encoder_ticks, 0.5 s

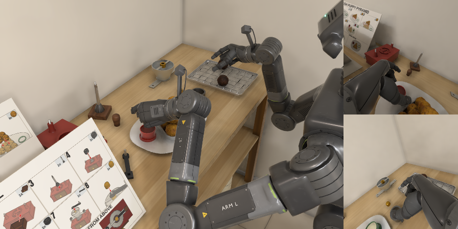R joints 41 15 -6 135 -2 -106 85, 531 -236 154, 70 40 -59, 50 -87 0, 51, tips 15 2 124, 15 92 125, 6 44 74, -10 40 66, -21 39 59. L joints 61 31 -41 121 17 -94 111, 583 120 132, 54 -54 -64, -70 -71 0, 53, tips 15 0 124, 16 -93 126, 6 -43 74, -10 -40 66, -22 -40 58. Torso joints 186. Base. Camera 45 801 772, 44 -66 -61, -84 -54 -1
2516,2214,1976,3586,2027,836,3012,51,15,2,124,15,92,125,6,44,74,-10,40,66,-21,39,59,2737,2398,1583,3423,2245,983,3316,53,15,0,124,16,-93,126,6,-43,74,-10,-40,66,-22,-40,58,186,0,0,2048

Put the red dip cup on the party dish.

2517,2214,1976,3586,2027,836,3011,51,15,2,124,15,92,125,6,44,74,-10,40,66,-21,39,60,2822,2379,1626,3448,2316,876,3295,54,15,0,124,16,-93,126,6,-43,73,-10,-40,66,-21,-39,60,186,0,0,2048
